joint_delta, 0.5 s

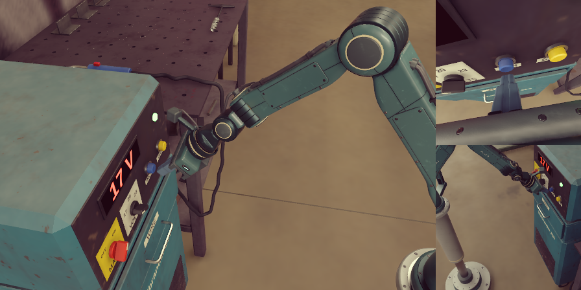R joints -2 38 103 -16 -4 -18, 606 93 953, 64 29 -71, 41 -91 0, 0. Camera 148 491 1554, 45 -60 -67, -81 -59 -2

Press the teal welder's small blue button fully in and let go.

R499504490500505502501
